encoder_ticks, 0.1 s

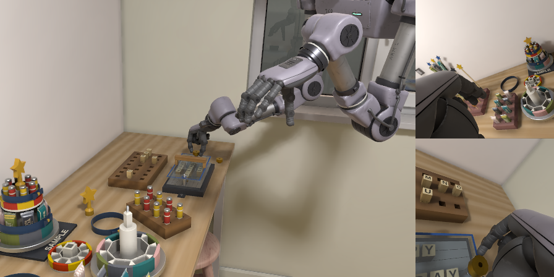R joints -9 1 81 -41 -63 86, 367 -375 73, 2 -4 -100, 36 -93 5, 17, tips 15 24 124, 22 69 126, 5 43 72, -11 41 63, -27 37 58. L joints 3 -4 138 -3 -94 -3, 439 260 394, 17 0 -99, -99 0 -17, 96, tips 15 12 123, 26 -105 124, 5 -106 125, -16 -106 122, -40 -102 103. Torso joints 749. Base. Camera 835 960 620, -34 -88 -33, -94 34 5
1943,2055,2973,1578,1334,3026,17,15,24,124,22,69,126,5,43,72,-11,41,63,-27,37,58,2082,1998,3618,2011,976,2012,96,15,12,123,26,-105,124,5,-106,125,-16,-106,122,-40,-102,103,749,0,0,2048

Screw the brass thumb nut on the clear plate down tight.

1870,2114,3041,1706,1532,2753,18,15,24,124,22,69,126,5,43,74,-12,40,65,-27,38,60,2082,1996,3618,2010,977,2010,96,15,12,123,26,-105,124,5,-106,125,-16,-106,122,-40,-102,103,749,0,0,2048
